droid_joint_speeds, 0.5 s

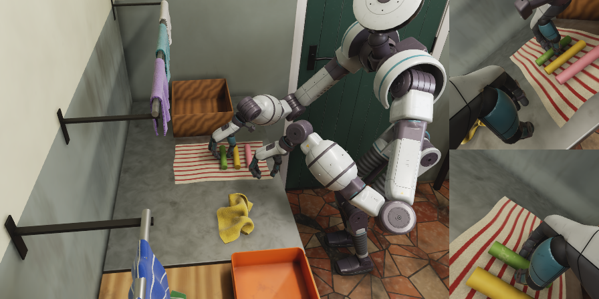R joints 62 13 -41 103 8 -93 43, 751 18 831, 0 0 -100, 100 0 0, 25, tips 22 34 154, 29 80 154, 6 79 155. L joints 43 44 -23 133 33 -89 35, 591 211 873, -2 1 -100, -99 16 2, 35, tips 21 -30 153, 30 -86 155, 6 -86 154. Torso joints 438. Base. Camera 867 1406 1913, -7 -79 -60, -100 9 -1

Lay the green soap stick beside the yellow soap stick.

[0.00, 0.00, 0.00, 0.00, 0.00, 0.01, 0.00, 0.91, -0.002, -0.007, 0.001, 0.002, 0.006, 0.001, 0.000, 0.003, 0.000, 0.00, 0.00, 0.00, 0.00, 0.00, 0.00, 0.00, 0.70, 0.000, 0.000, 0.000, 0.000, 0.000, 0.000, 0.000, 0.000, 0.000, 0.000, 0.000, 0.000, 0.000]
